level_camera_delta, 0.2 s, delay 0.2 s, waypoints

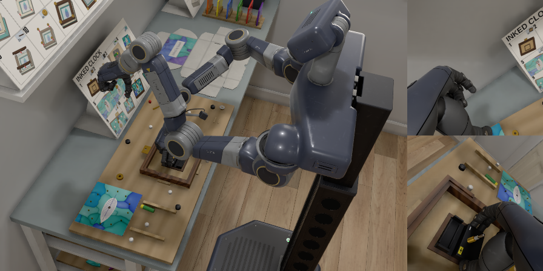R -41 1281 1049, 0 100 0, -31 0 -95, 53, tips 15 12 125, 24 80 126, 6 80 125, -10 42 56, -22 41 51. L -213 940 1023, 0 100 0, 95 0 -31, 41, tips 15 -9 124, 15 -85 126, 6 -43 75, -10 -40 66, -22 -39 60. Base. Camera 1330, 5 74 67, 100 -6 0

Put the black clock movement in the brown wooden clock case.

R501500497500500500486t502523497i499489499m500487498r500500500l501499501 L500501500500500500500t500500500i500500500m500500500r500500500l501499500 B501500500
